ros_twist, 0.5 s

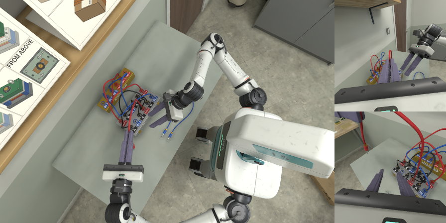R 478 -36 267, 57 45 -69, 41 -88 -24, 48. L 529 62 407, 21 -93 -30, -98 -22 0, 5. Base. Camera 371 91 1085, 6 -22 -97, -97 -24 0

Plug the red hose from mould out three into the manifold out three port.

right_twist: {linear: {x: -0.047, y: 0.166, z: 0.084}, angular: {x: 0.35, y: 0.14, z: 0.06}}
right_gripper: {position: 0.048}
left_twist: {linear: {x: 0.000, y: 0.000, z: 0.000}, angular: {x: 0.00, y: 0.00, z: 0.00}}
left_gripper: {position: 0.000}
cmd_vel: {linear: {x: 0.000, y: 0.000}, angular: {z: 0.000}}
